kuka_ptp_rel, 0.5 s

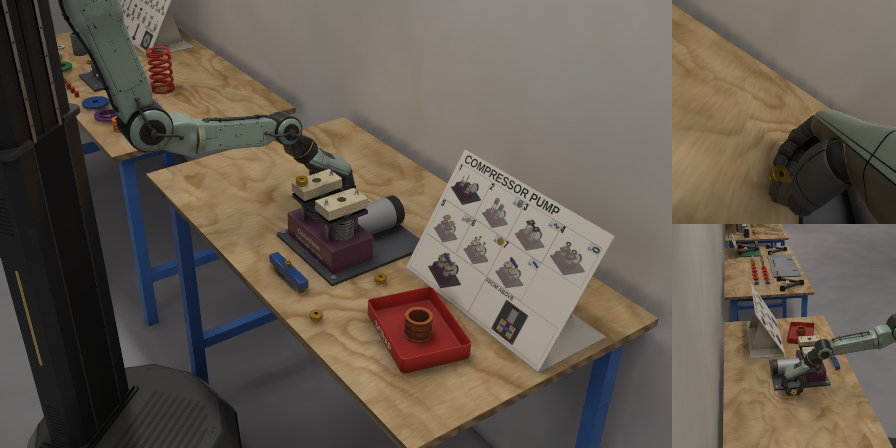R joints -49 7 74 -9 -44 14, 439 405 22, 0 0 -100, 78 63 0, 18, tips 20 38 148, 30 76 150, 8 74 149, -13 48 77. Torso joints 829. Base. Camera 1029 -1315 1103, -27 80 -54, 95 31 -1

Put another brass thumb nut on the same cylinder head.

PTP_REL {A1 3.70, A2 -0.90, A3 9.74, A4 13.49, A5 -8.42, A6 -22.59}
GRIP(3.4)
SET_index({index_x -0.1, index_y -1.2, index_z -0.6})
SET_ring({ring_x 0.0, ring_y 0.8, ring_z -3.8})
